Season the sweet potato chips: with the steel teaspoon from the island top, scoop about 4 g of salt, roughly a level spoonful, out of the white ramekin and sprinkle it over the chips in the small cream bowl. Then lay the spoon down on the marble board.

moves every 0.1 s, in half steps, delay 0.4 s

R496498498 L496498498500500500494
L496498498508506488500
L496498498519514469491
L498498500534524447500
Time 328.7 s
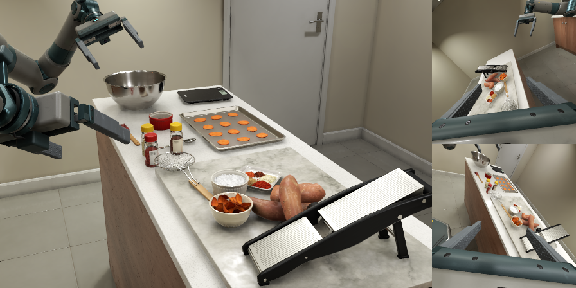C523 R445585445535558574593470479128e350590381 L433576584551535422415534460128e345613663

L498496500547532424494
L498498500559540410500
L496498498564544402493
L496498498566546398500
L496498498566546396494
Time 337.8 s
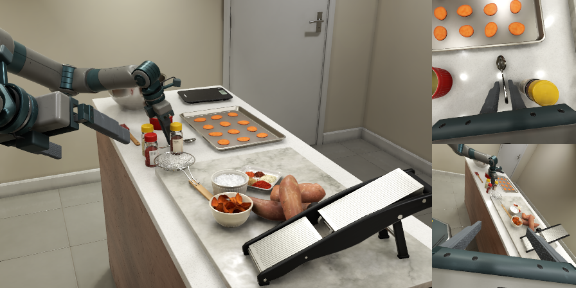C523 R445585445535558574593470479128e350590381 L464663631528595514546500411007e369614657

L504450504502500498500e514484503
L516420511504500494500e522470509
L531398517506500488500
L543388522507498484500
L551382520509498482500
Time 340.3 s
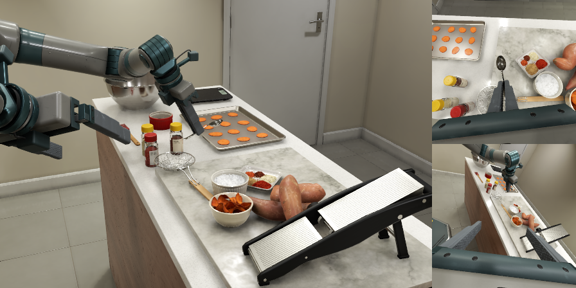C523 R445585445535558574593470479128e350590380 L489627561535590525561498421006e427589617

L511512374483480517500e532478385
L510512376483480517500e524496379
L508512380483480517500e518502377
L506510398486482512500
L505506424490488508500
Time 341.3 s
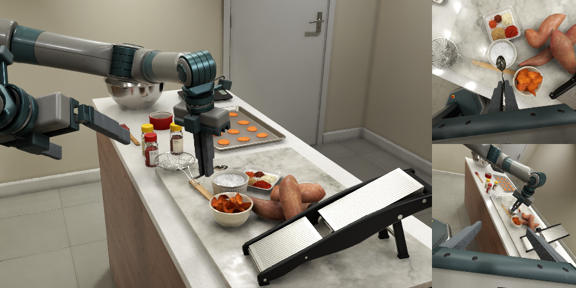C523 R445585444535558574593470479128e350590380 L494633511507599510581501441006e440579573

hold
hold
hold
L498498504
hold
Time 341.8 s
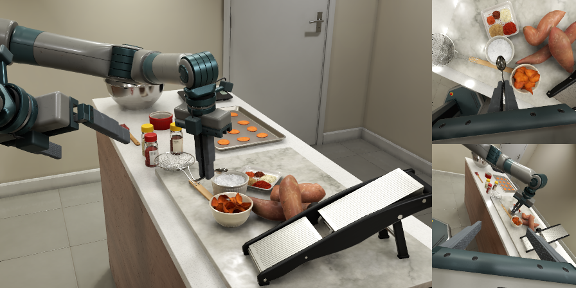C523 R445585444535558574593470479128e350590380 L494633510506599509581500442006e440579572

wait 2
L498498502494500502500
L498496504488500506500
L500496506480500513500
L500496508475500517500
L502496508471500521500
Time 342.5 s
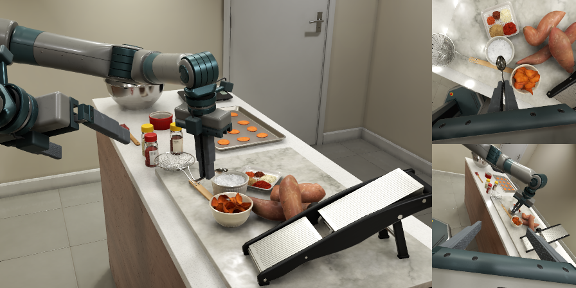C523 R445585445535558574593470479128e350590380 L494633510506599509581500442006e440579573

L502496510471500521500
L504496512471500521500
L504498512471500521500
L505500514469500521500
L505502514471500519500
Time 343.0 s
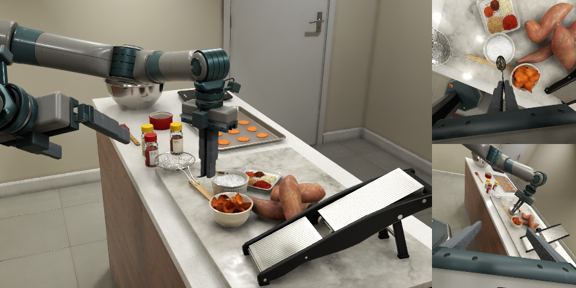C523 R445585445535558574593470479128e350590380 L495633512494600492581500442006e439581577

L507514518480500513500
L509528520490500506500
L511536520
L513534520502500498500
L515524523506500494500
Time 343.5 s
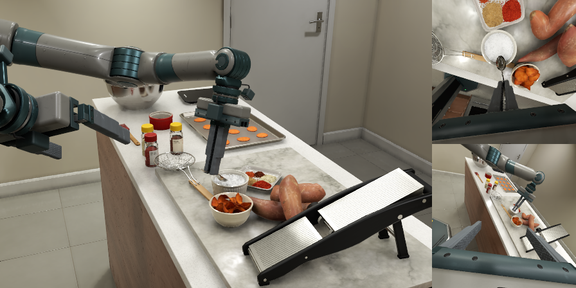C523 R445585445535558574593470479128e350590380 L497634514479593470581500442006e439583580

L517512527510500494500
L515492527506500496500
L509474520
L502466512498500500500
L500464506
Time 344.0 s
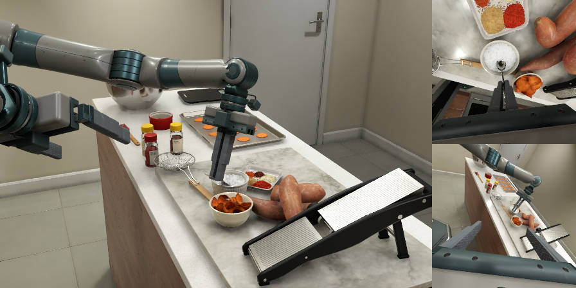C523 R445585445535558574593470479128e350590380 L500641519478593469581500442006e439584579

L498464502
L496468500
L494478498506500498500
L494488496512500492500
L492498492519500485500
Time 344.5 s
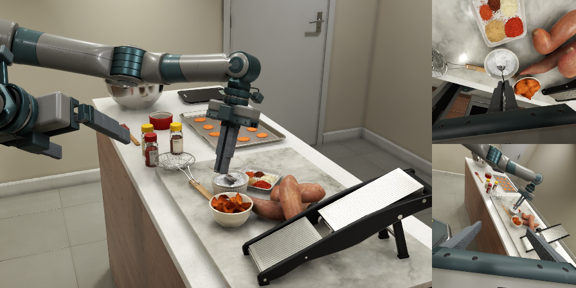C523 R445585445535558574593470479128e350590380 L503636523479593470581499442006e439580579

L490506492525500481500e500498498
L490512492527500479500
L492512494529500479500
L492514494529500479500
L494514494531500479500
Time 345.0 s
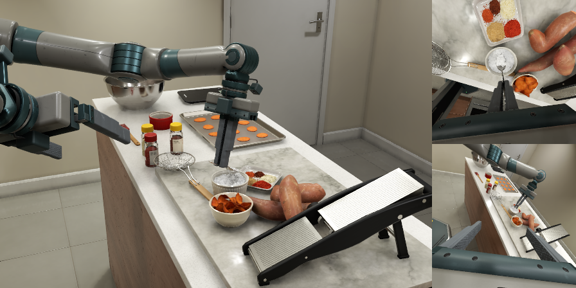C523 R445585445535558574593470479128e350590380 L502633522485596478581500442006e439580581

L494512496531500479500
L494510498531500479500
L496508498529500477500
L496508498529500477500
L498508500529500477500
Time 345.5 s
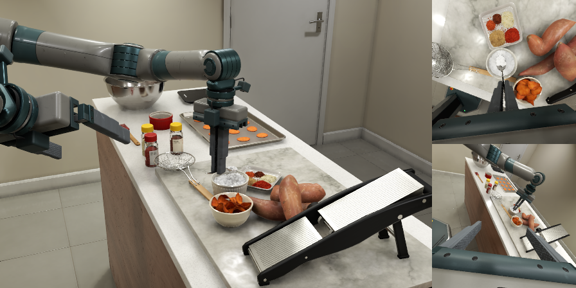C523 R445585445535558574593470479128e350590380 L501636520501600501581500442006e439580578

L498506502529500479500
L498504502523500483500
L498502502518500487500
hold
L498498502506500496500
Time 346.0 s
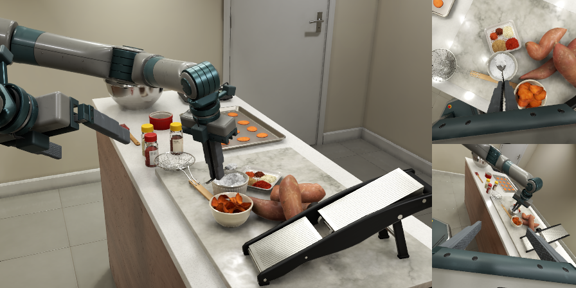C523 R445585445535558574593470479128e350590380 L501639520518595524581499442006e439581573

hold
hold
hold
hold
hold
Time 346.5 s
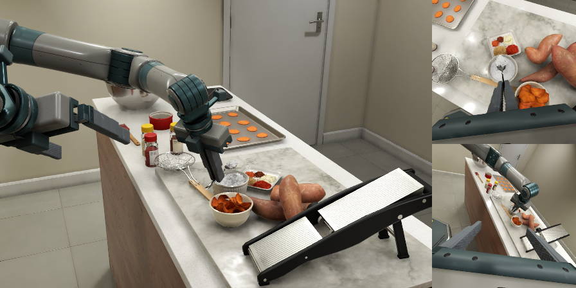C523 R445585445535558574593470479128e350590380 L501640520525591534581500442006e439581570

L496498500
L496496494
L495492486
L495490472
L494488458
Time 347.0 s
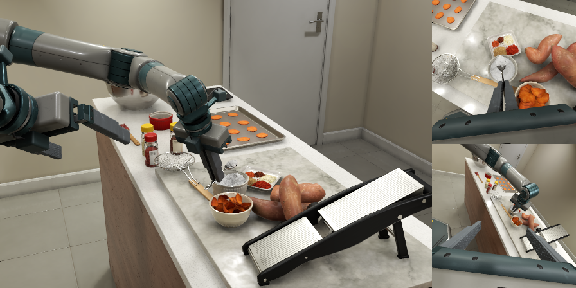C523 R445585444535558574593470479128e350590380 L501639520525591534581500442006e439581570

L492488444498500500500
L492488434496500498500
L493486426490498496500
L493486422484496495500
L495482420476494493500e497492462
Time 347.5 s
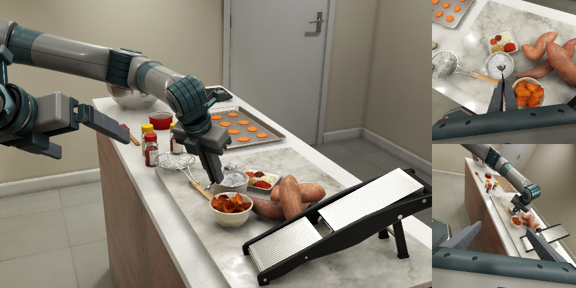C523 R445585445535558574593470479128e350590380 L500638513524591534581500442006e439580563

L495482420470492491500
L497478426464490491500
L498478434460490489500
L500476448458488490500
L501476460458488490500
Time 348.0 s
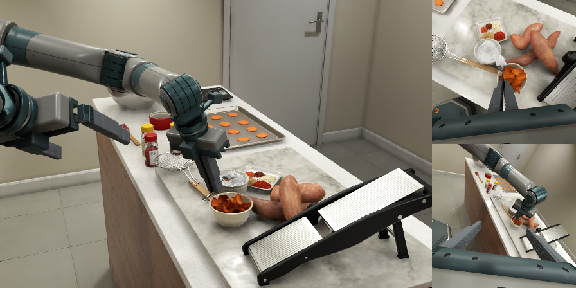C523 R445585444535558574593470479128e350590380 L500635495527594523583489446006e439579554

L497476468460490489500
L493480470464492491500
L499480470468492491500
L509482472470492493500
L523482479470492493500
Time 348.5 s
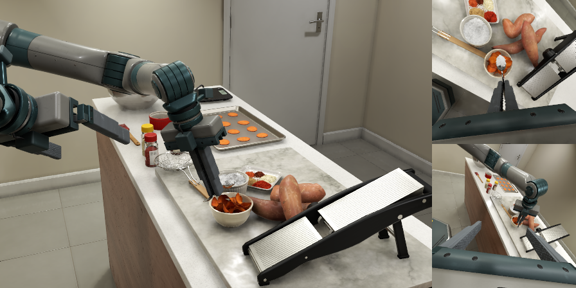C523 R445585444535558574593470479128e350590380 L500630483534594496586467460006e439583561

L532482491470492493500
L534482509470492491500
L531482523472492491500
L519486535472492491500
L508484542472492493500
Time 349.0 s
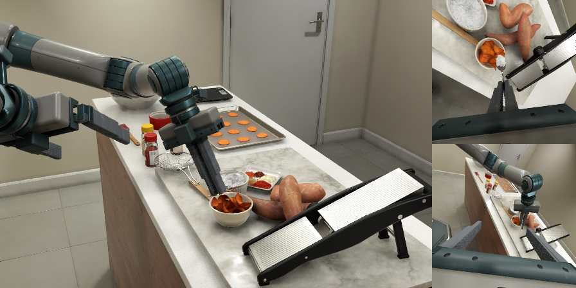C523 R445585444535558574593470479128e350590380 L503627478540588476585454475006e438588568

L491486540474492493500
L477486535474494493500
L467486521476494493500
L464486509476494493500
L470488493476494495500
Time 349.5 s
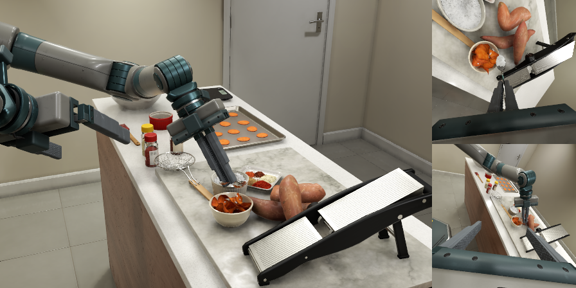C523 R445585445535558574593470479128e350590380 L507624485548579461583445492006e435594583

L477488483476494495500
L491490476476494495500
L505488476478494493500
L519490483478494493500
L528490495480494495500
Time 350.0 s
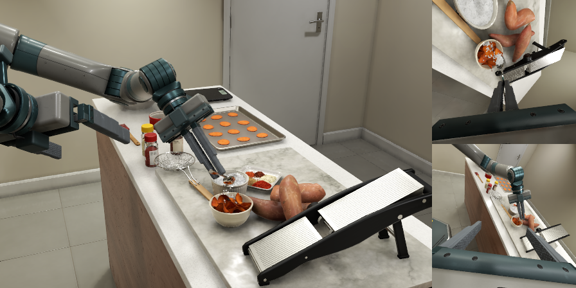C523 R445585445535558574593470479128e350590380 L501621486554568450581441507006e430602593

L530490511480494495500
L527490525480494495500
L517492537480494495500
L506490544480494495500
L487492540482494495500
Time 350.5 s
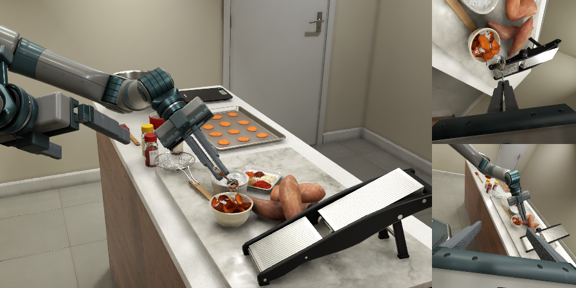C523 R445585445535558574593470479128e350590380 L505619483559556442577440520006e427607594

L475494531482496495500
L470494513484496495500e475528523
L476494497484496495500e480528507
L484494493
hold
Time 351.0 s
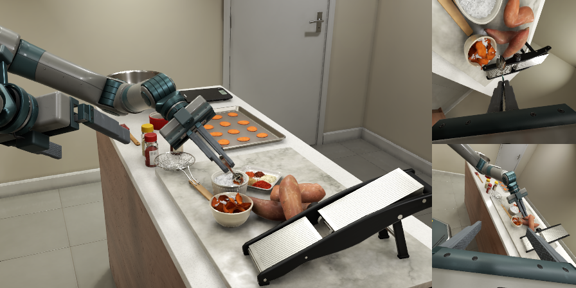C523 R445585445535558574593470479128e350590380 L506618492563545437574441533006e421613604

L496498498
hold
hold
hold
hold
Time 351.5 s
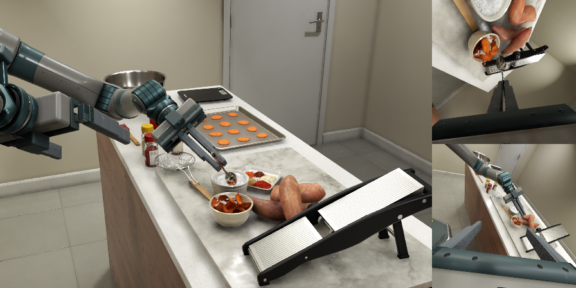C523 R445585445535558574593470479128e350590380 L503617491566539435572442538006e418616606

hold
L498498498
hold
hold
hold
hold
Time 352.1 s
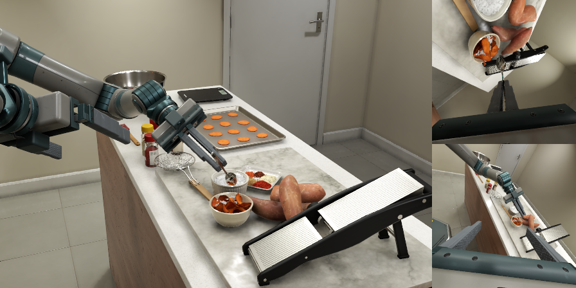C523 R445585445535558574593470479128e350590380 L503618491566539435572442538006e418617605

hold
hold
hold
hold
hold
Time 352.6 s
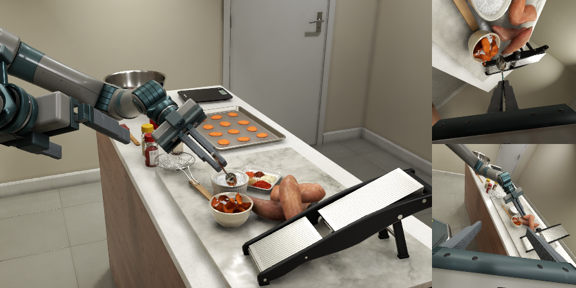C523 R445585445535558574593470479128e350590380 L503618491566539435572442538006e418617605

hold
hold
hold
hold
hold
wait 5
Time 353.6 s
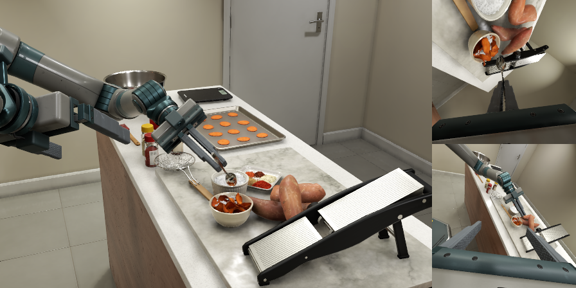C523 R445585445535558574593470479128e350590380 L503618491566539435572442538006e418617605

hold
hold
hold
hold
hold
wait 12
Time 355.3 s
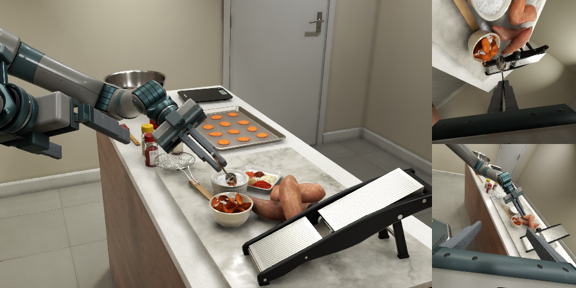C523 R445585445535558574593470479128e350590380 L503618491566539435572442538006e418617605

hold
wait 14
L496498508504502500500
L497498516510506500500
L499496532520512499500
L502496544528518501500
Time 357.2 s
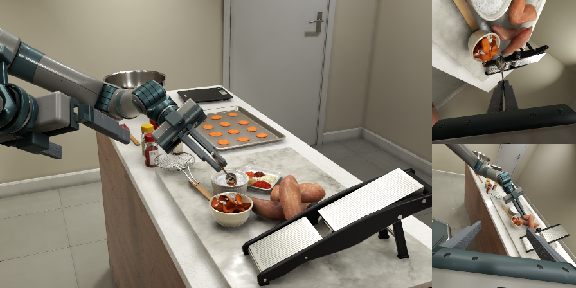C523 R445585445535558574593470479128e350590380 L503618491566539435572442538006e418617605

L502496554534522501500
L502498556538524503500
L500498558538524503500
L500500562538524501500
L500504566538524501500
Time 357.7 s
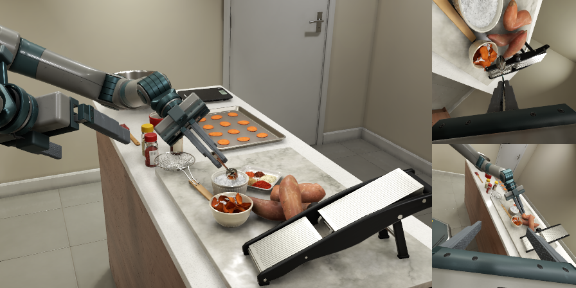C523 R445585445535558574593470479128e350590380 L503618498559549436575437521006e422606612

L503508572540524501500
L503510576540524501500
L503514582540522501500
L501518588538522501500
L503520594538522501500
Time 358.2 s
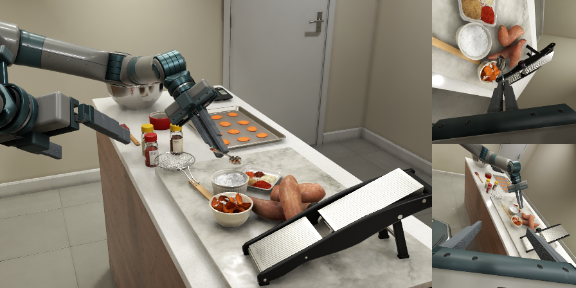C523 R445585445535558574593470479128e350590380 L504619512548568444576436488006e425592619

L503522596538524501500
L504524598540524501500
L504524598540522501500
L503524596540522501500
L504524598540522501500
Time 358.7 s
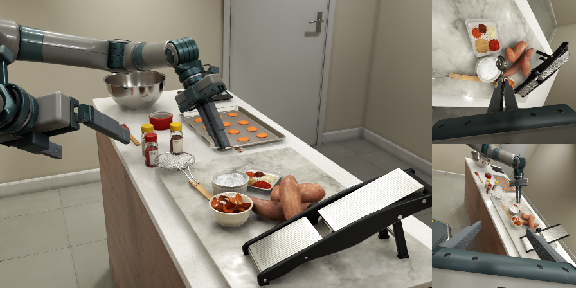C523 R445585445535558574593470479128e350590380 L505623532538583458571445457006e425584624

L504524598540524501500
L504524598538524501500
L503528596538522501500
L503536590538522501500
L501552580538522501500
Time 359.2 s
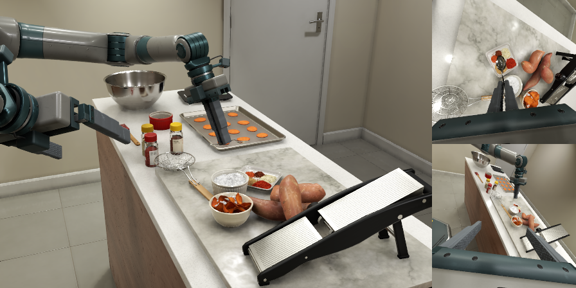C523 R445585445535558574593470479128e350590380 L507629554532592479561463430006e424579627

L500572562536520501500
L500588546532518501500
L499588532526516499500e507524480
L499580524522512499500
L497556514514508497500
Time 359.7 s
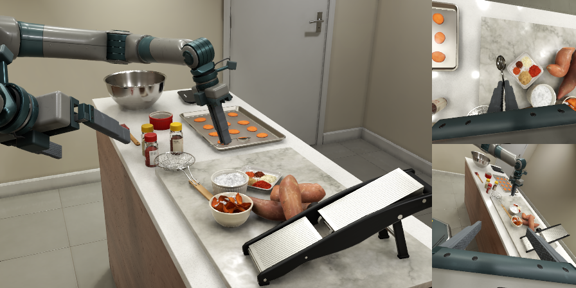C523 R445585445535558574593470479128e350590380 L507640573529596501547486413006e423579628

L496536504
L496516500
hold
hold
hold
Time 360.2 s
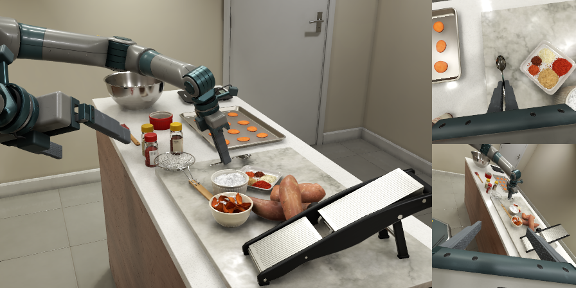C523 R445585445535558574593470479128e350590380 L508656579529595513540500408006e423584626

hold
hold
L498500498500500500520
hold
hold
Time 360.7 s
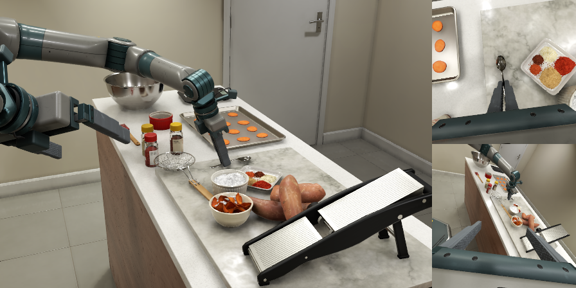C523 R445585445535558574593470479128e350590380 L508657578530595513540500408006e423584626

hold
L496494502
L496482502
L494460500500500498509
L488428494502500494500
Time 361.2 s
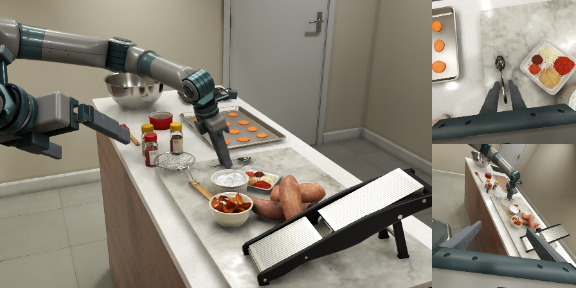C523 R445585445535558574593470479128e350590380 L508657578530595513539500408026e423584625

L476406491505500486525
L463392485509500478500
L455388482511500474513
L453390480511500474500
L459400481511498476506
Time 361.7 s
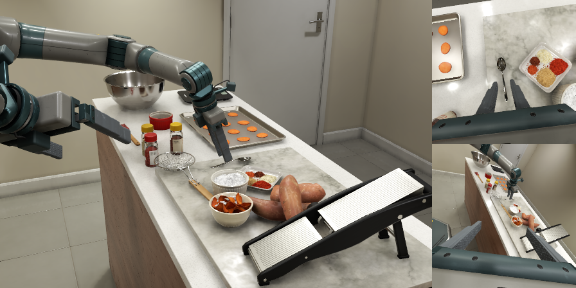C523 R445585445535558574593470479128e350590380 L506647578533593514539500408051e422581628

L468422487509498482500
L478446491506498488500
L486470495504500494500
hold
hold
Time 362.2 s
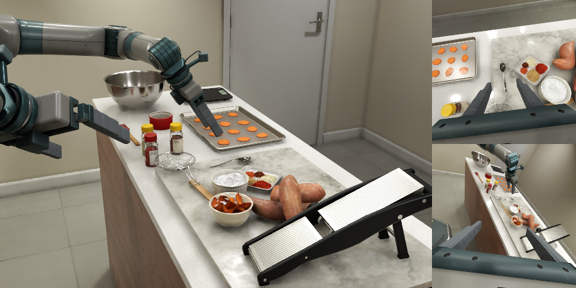C523 R445585445535558574593470479128e350590380 L497625574550584521540499408070e420575633

hold
hold
hold
hold
hold
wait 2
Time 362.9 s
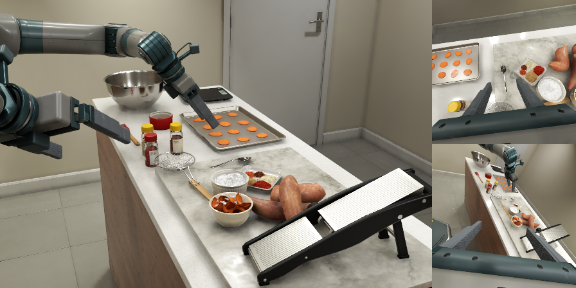C523 R445585445535558574593470479128e350590380 L496621573552582523540500408070e421574633

hold
hold
hold
hold
hold
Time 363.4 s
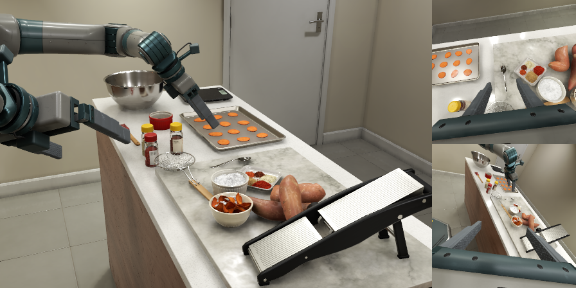C523 R445585445535558574593470479128e350590380 L496621573552582523540500408070e421574633

hold
hold
hold
hold
hold
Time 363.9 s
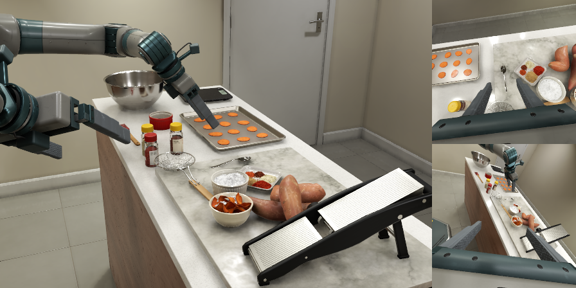C523 R445585445535558574593470479128e350590380 L496621573552582523540500408070e421574633

hold
hold
hold
hold
hold
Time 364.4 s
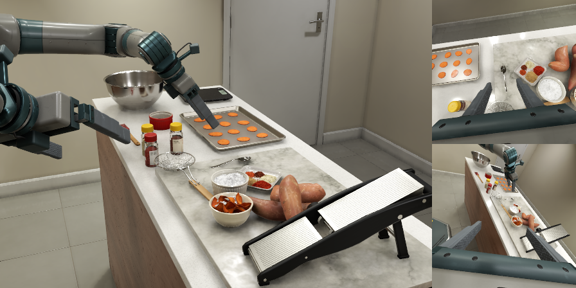C523 R445585445535558574593470479128e350590380 L496621573552582523540500408070e421574633

hold
hold
